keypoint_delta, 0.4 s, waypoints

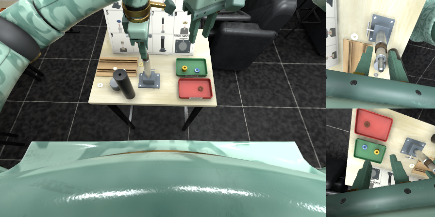R 105 277 338, 0 100 0, -88 0 -47, 37. L -66 352 353, 0 100 0, -2 0 -100, 31. Base. Head 0 69. Camera 1320, 0 93 36, 100 0 0

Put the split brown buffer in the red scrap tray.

R500500500499500501500500499 L500500501500500517500500479 B500500500 E500497
